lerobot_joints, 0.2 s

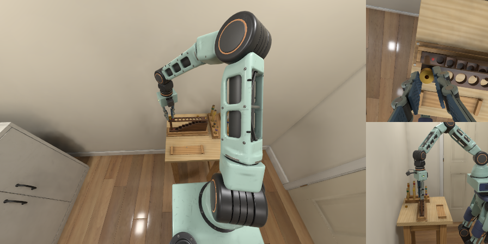R joints 9 42 42 99 -35 52 -156, 506 183 182, 0 0 -100, 40 -92 0, 23. Torso joints 410. Base. Camera -4 131 760, 62 -4 -78, -6 -100 0
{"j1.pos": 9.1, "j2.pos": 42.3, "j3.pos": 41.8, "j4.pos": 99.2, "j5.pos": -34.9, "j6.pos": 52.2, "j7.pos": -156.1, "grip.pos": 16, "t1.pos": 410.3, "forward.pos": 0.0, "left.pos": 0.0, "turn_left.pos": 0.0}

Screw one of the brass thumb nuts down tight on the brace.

{"j1.pos": 8.8, "j2.pos": 42.8, "j3.pos": 41.4, "j4.pos": 99.2, "j5.pos": -35.4, "j6.pos": 51.7, "j7.pos": -155.8, "grip.pos": 12, "t1.pos": 410.3, "forward.pos": 0.0, "left.pos": 0.1, "turn_left.pos": 0.0}
